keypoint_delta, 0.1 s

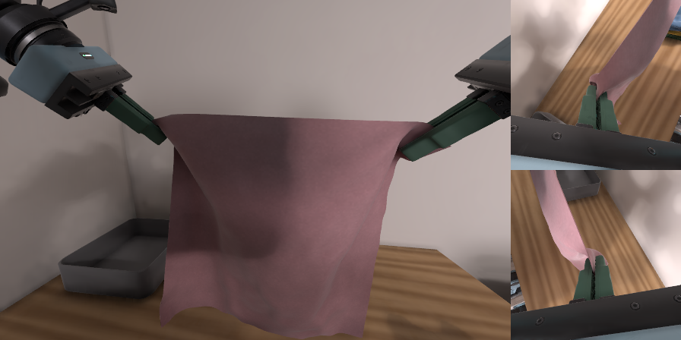R 196 16 211, -51 69 52, 38 -36 85, 2. L -149 0 267, 59 68 43, 21 39 -90, 3. Base. Head 8 12. Camera 1209, 0 21 98, 100 0 0

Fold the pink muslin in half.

R496486492516501515513503507 L503506496495502504498505496 B500500500
